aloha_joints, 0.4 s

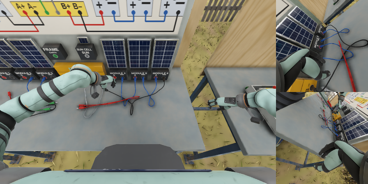R joints -7 71 -8 102 116 -63 -51, 348 -409 90, 13 -6 -99, 42 91 0, 27, tips 12 19 104, 18 59 105, 3 59 105. L joints 36 52 -44 114 68 -72 31, 448 154 136, 10 7 -99, -69 72 -2, 26, tips 13 -20 104, 18 -59 106, 4 -59 105. Torso joints 391. Base. Head 0 54. Camera 72 -1 632, 57 0 -82, 0 -100 0
[0.625, 0.902, -0.764, 1.997, 1.182, -1.248, 0.533, 0.33, 0.013, -0.020, 0.104, 0.018, -0.059, 0.106, 0.004, -0.059, 0.105, -0.122, 1.246, -0.136, 1.788, 2.027, -1.101, -0.896, 0.33, 0.012, 0.019, 0.104, 0.018, 0.059, 0.105, 0.003, 0.059, 0.105, 0.391, 0.000, 0.000, 0.000, -0.001, 0.944]

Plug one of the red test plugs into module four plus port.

[0.373, 1.079, -0.625, 2.141, 1.005, -1.263, 0.841, 0.33, 0.013, -0.020, 0.104, 0.017, -0.059, 0.106, 0.004, -0.059, 0.106, -0.118, 1.242, -0.141, 1.784, 2.024, -1.101, -0.897, 0.33, 0.012, 0.019, 0.104, 0.018, 0.059, 0.105, 0.003, 0.059, 0.105, 0.392, 0.000, 0.000, 0.000, -0.002, 0.944]
